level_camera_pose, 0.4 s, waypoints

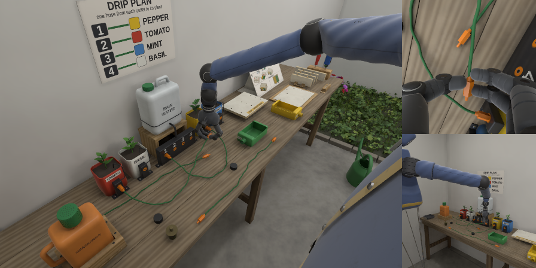R 28 743 920, 0 100 0, -92 0 39, 6, tips 0 -15 158, 15 11 160, -15 14 160. Base. Camera 1566, -1 61 79, 100 2 0
R507686480500600500408500539006t500500500i500500500m500500500 B500500500

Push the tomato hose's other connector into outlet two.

R500672472500600500400500509000t500519488i500483490m500482490 B500500499
